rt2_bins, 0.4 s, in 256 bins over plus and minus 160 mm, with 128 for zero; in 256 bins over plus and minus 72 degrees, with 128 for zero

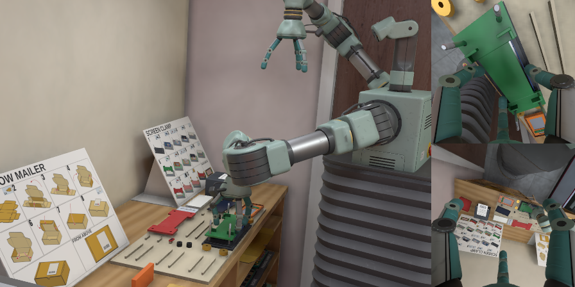R 381 1 512, 0 0 -100, 0 100 0, 142, tips 0 -82 147, 71 41 147, -71 41 147. L 390 292 48, 0 1 -100, 97 24 0, 77, tips 0 50 147, 38 -22 146, -39 -23 146. Base. Camera -282 1517 577, 51 -84 -20, -85 -53 6

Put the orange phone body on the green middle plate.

0 128 128 128 128 128 128 0 128 128 128 128 128 128 128 128 128 128 127 138 128 128 128 100 128 128 128 131 126 128 125 127 128 128 128 128
